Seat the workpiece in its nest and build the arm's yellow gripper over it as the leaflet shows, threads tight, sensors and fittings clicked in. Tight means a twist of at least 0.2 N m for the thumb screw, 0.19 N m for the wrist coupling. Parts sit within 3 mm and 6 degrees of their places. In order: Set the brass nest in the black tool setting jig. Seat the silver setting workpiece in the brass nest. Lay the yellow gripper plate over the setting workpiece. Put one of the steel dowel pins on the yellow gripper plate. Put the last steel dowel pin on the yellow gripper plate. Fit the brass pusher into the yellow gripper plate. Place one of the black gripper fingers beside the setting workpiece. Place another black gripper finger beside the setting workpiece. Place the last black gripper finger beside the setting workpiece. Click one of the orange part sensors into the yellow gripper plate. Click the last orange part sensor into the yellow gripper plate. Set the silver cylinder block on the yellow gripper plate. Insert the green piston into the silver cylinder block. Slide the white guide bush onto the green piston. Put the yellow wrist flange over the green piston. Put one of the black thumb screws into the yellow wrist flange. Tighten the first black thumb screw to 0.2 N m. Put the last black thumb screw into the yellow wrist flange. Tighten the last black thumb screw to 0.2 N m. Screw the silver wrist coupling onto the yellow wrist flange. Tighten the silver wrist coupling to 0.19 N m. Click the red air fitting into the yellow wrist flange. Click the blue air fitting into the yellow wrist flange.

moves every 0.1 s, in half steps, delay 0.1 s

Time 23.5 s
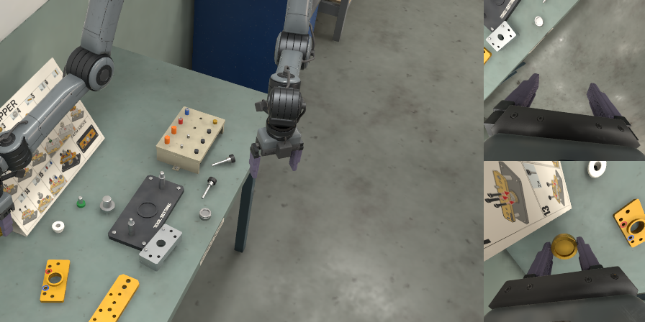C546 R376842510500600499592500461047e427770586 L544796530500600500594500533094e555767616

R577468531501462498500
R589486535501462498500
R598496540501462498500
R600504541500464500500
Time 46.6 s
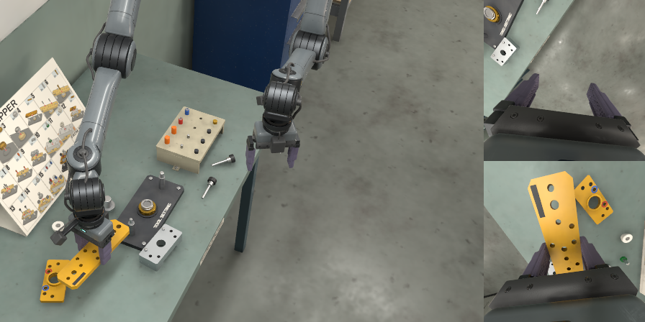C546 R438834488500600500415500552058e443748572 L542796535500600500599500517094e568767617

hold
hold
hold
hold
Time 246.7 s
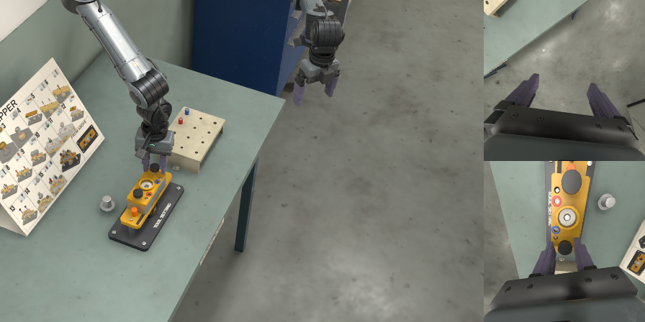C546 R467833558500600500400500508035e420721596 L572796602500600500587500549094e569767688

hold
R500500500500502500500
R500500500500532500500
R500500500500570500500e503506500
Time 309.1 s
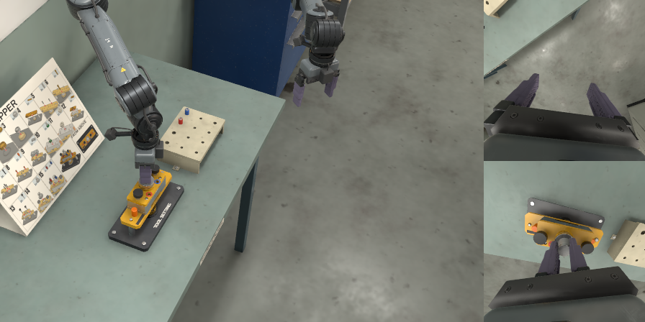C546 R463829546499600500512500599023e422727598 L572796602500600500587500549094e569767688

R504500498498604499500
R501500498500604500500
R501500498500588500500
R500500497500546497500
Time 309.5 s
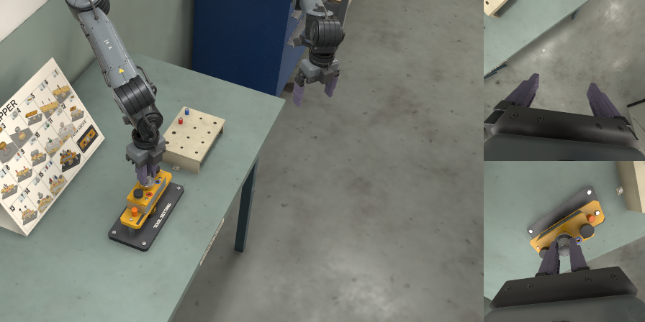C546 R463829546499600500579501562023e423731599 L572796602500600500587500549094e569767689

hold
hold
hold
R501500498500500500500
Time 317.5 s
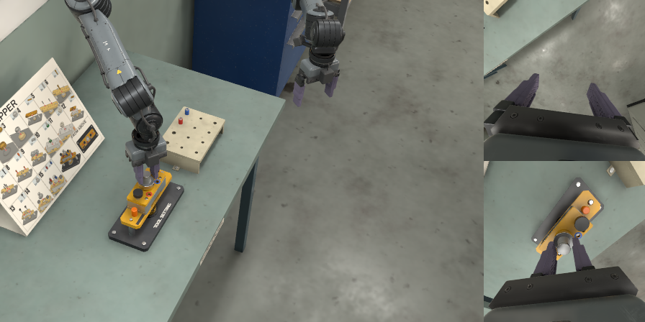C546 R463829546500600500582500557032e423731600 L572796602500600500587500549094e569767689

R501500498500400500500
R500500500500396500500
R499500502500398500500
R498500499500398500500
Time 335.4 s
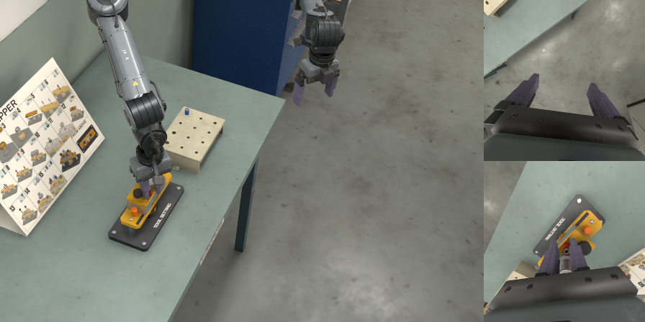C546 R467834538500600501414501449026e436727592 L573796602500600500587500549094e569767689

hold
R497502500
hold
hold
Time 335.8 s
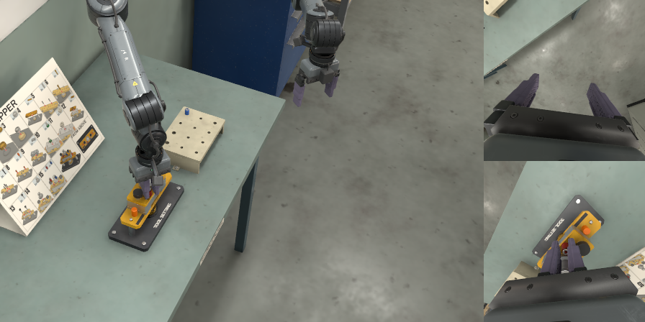C546 R467834537500600500414500449017e436727592 L572796602500600500587500549094e569767688

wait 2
R498478503
R500454510
R507444538500492500500
R515448572500484500509
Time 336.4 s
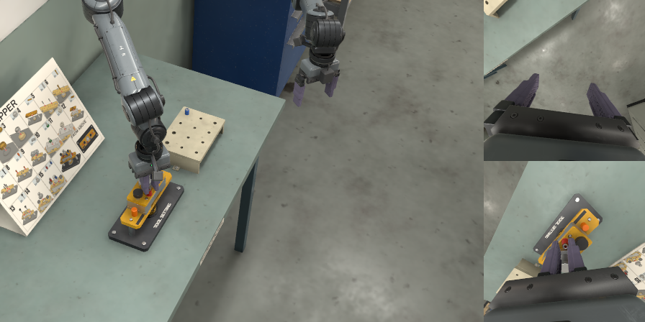C546 R466828539500600500414500449017e428724593 L572796602500600500587500549094e569767688

R517462593500480500500
R518476602500478500500
R521488604503478500500
R522496607503480500500
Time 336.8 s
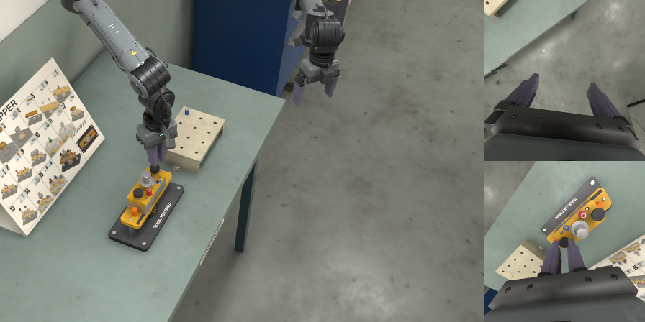C546 R470820560500600499424499436020e415720598 L572796602500600500587500549094e569767688

R522502607500480500500
R520506606500480500500e484498511
R520508606503480500500
R521510604501480498500
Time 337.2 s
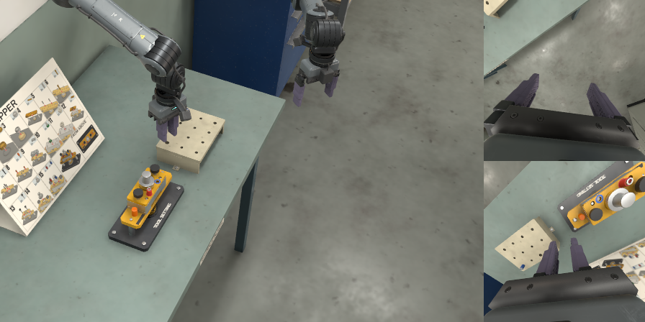C546 R475821584499600500434499424026e411720601 L572796602500600500587500549094e569767688

R520516606501480498500
R520518606501480498500
R520520603500480500500
R520526603500480500500
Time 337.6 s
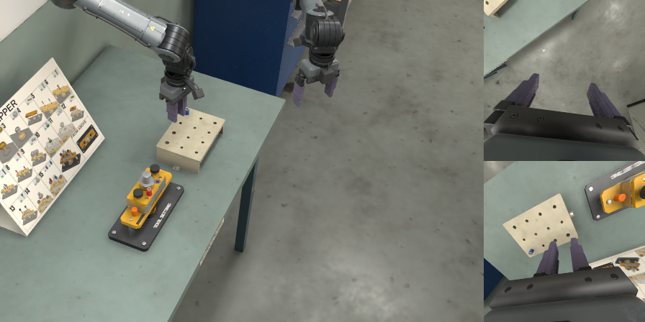C546 R479824607500600500447500415026e412726603 L572796602500600500587500549094e569767688

R519532600500480500500
R517534596500480500500
R515540582500482500500
R513542565500484500500
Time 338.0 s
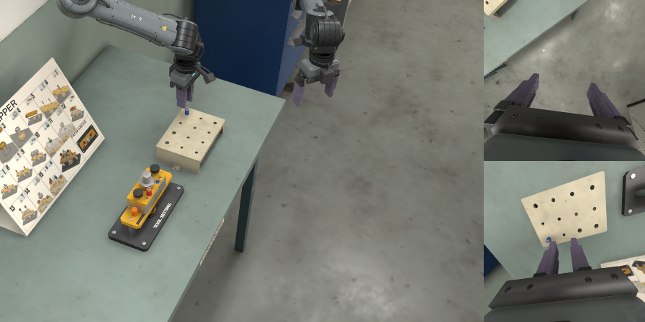C546 R483830627500600500459500409026e416733605 L572796602500600500587500549094e569767688

R507538540501490498500
R503532520
R500518507
R502504501500500500500
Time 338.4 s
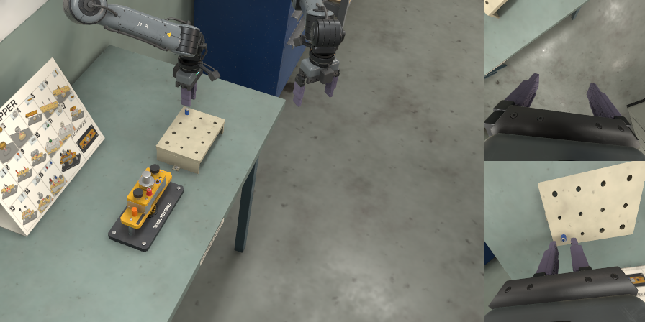C546 R484839637500600500466500406026e419740609 L572796602500600500587500549094e569767688

hold
hold
R502516501
R502530501
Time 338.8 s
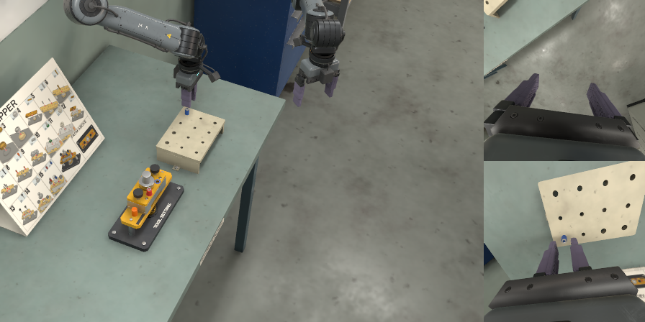C546 R485840637500600500466500406026e419741609 L572796602500600500587500549094e569767688

R499536502
R500536500
R500528500
R500518500
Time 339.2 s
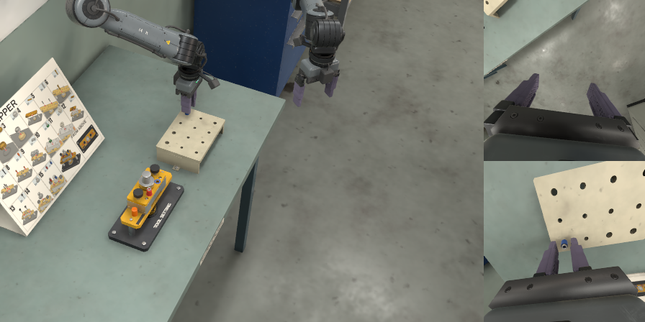C546 R485848637500600500466500406026e420743610 L572796602500600500587500549094e569767688

hold
R500502500
hold
R500500500500500500474
hold
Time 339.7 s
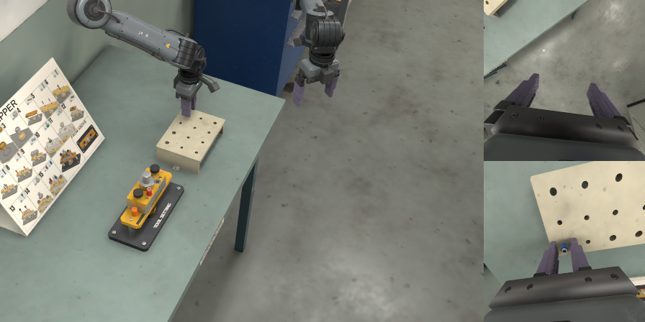C546 R485849637500600500467500406026e421744610 L572796602500600500587500549094e569767688

hold
hold
hold
hold
hold
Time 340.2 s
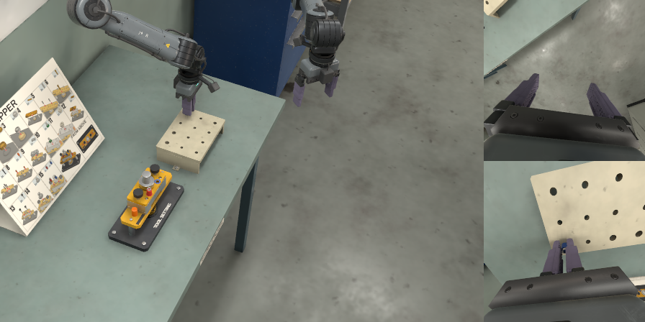C546 R485849637500600500466500406012e420744610 L572796602500600500587500549094e569767688

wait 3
R500480497
R499458492500498500500
R495446464500490500500
R490442434502484501500
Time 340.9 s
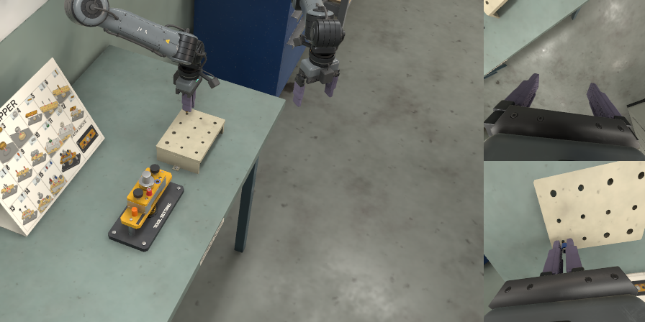C546 R484842634501600500470500405012e418739608 L572796602500600500587500549094e569767688

R485446413502480501500
R484454405500478500500
R484462402500476500500
R484466399499476502500
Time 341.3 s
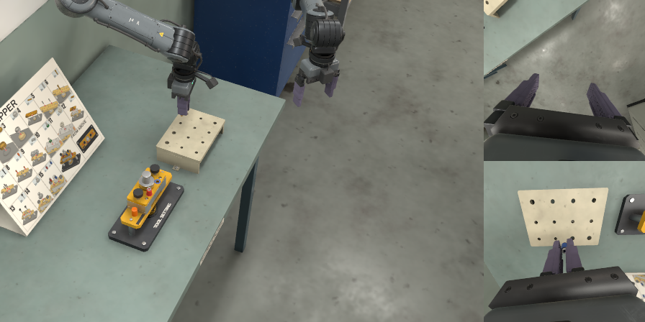C546 R481831613501600500486500401012e414728603 L572796602500600500587500549094e569767689

R483470397499478502500
R482474395500478500500
R483476394500478500500
R484480395500478500500e506472482
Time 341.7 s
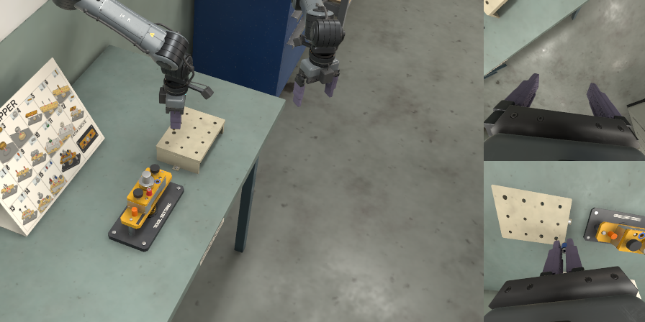C546 R477825590500600500504500400012e412721600 L572796602500600500587500549094e569767689

R484484395500476500500
R483488394500476500500
R483496394500476500500
R483504397499476502500
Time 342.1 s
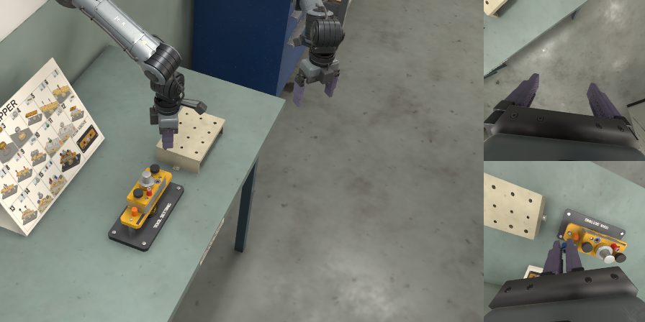C546 R473822566500600501522501402012e417718596 L572796602500600500587500549094e569767688

R487518412497478500500
R489530432498482499500
R493536462500490500500
R498534486
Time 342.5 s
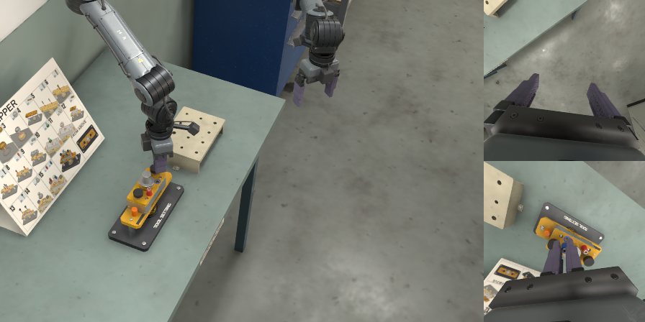C546 R471828551500600501534501406012e425720593 L572796602500600500587500549094e569767688

R498522499
hold
hold
hold
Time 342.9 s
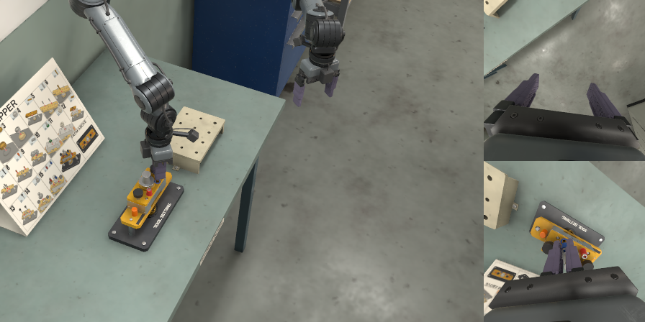C546 R471830550500600500535500406012e426722593 L572796602500600500587500549094e569767688

hold
R502502501501500496500
R503504500503500490500
R502506501
R502510501500500497500
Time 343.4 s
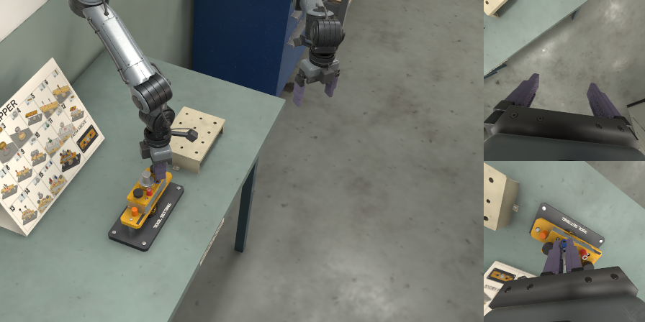C546 R471831550504600502535500406012e425722594 L572796602500600500587500549094e569767688

R502512501
R500512500
R500512500
R500514503
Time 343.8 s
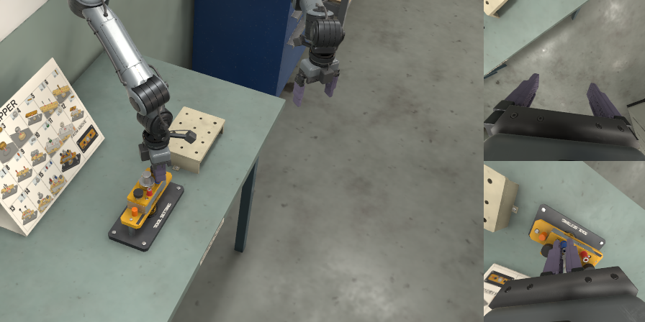C546 R471833550505600501535500406012e425723594 L572796602500600500587500549094e569767688

R499514502
hold
hold
hold
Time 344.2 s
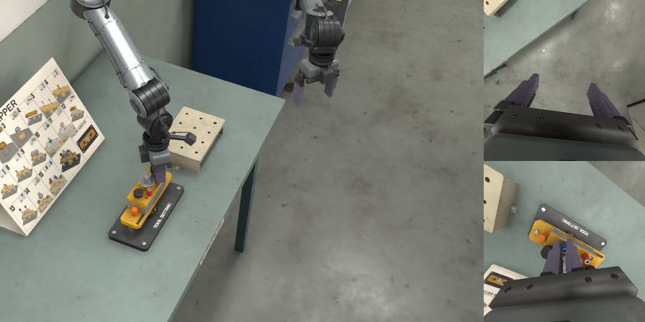C546 R471834551504600502535500406012e426723594 L572796602500600500587500549094e569767688

R503500500
R503498500
hold
hold
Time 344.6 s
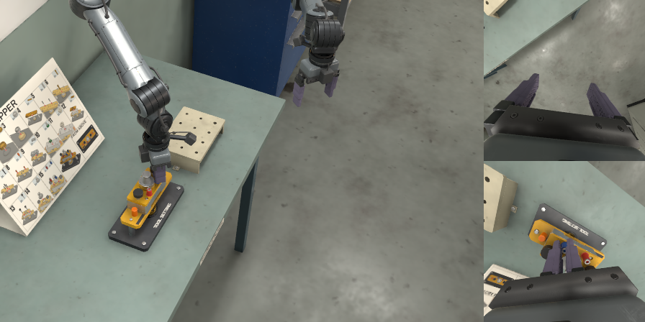C546 R471834551504600501535500406012e426723594 L572796602500600500587500549094e569767688

hold
R503496500
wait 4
R504498498
R504500498501500498514
R503500500501500498505
hold
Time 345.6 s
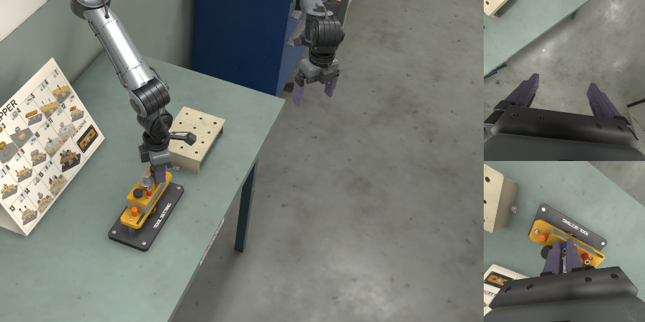C546 R471834551504600502534500406012e426723594 L572796602500600500587500549094e569767688

hold
R499502504
hold
hold
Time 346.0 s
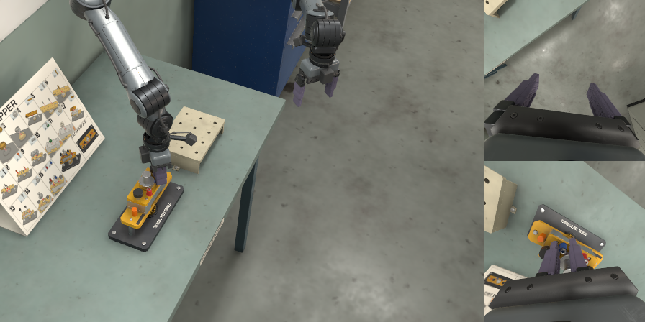C546 R471834551505600502535500406017e426723594 L572796602500600500587500549094e569767688

hold
R500500500
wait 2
R500482500
R502462504
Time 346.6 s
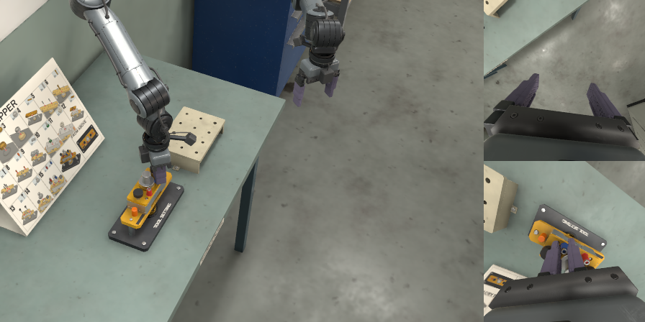C546 R471834551505600502535500406017e426723594 L572796602500600500587500549094e569767688

R506446522
R514440544500500500540
R518444556500500500540
R520452563500500500540
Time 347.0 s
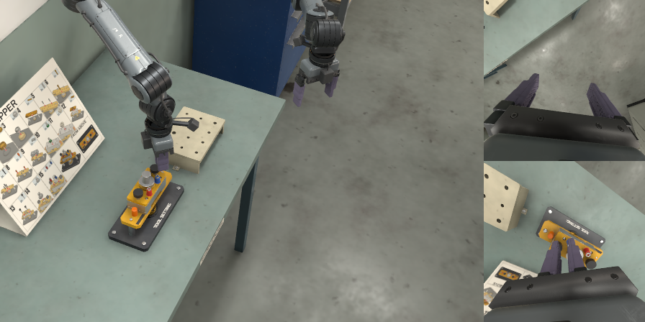C546 R474822557505600501535499406017e417717595 L572796602500600500587500549094e569767688

R518464562500500500540
R517476553500500500537
R513494540
R509506524
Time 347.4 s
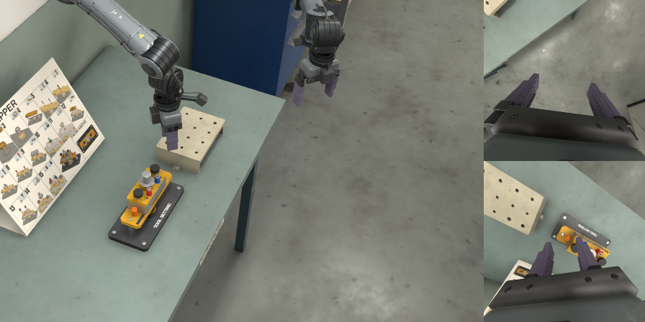C546 R477815570505600501535499406059e413715597 L572796602500600500587500549094e569767688

R504506511
hold
R500500500
hold
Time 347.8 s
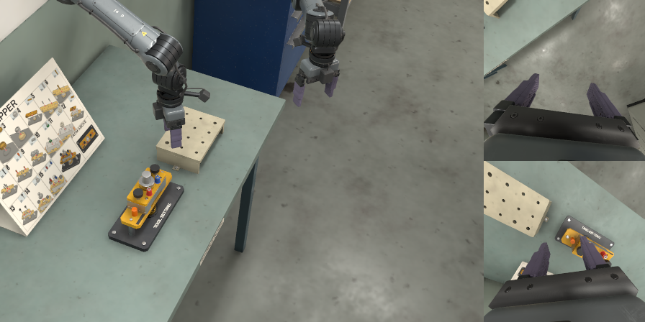C546 R478816572505600501535499406060e413715597 L572796602500600500587500549094e569767688

hold
hold
hold
hold
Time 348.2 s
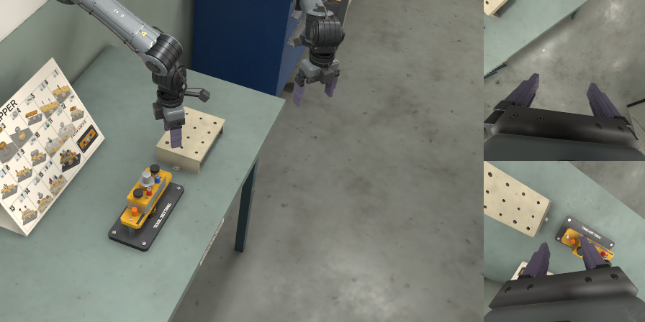C546 R478816572505600501535499406060e413715597 L572796602500600500587500549094e569767688

hold
hold
hold
hold
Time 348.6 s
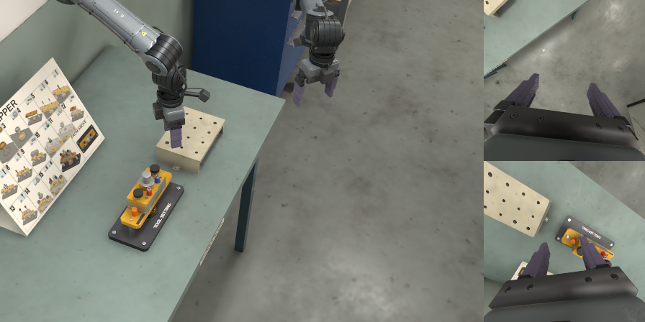C546 R478816572505600501535499406060e413715597 L572796602500600500587500549094e569767688

done
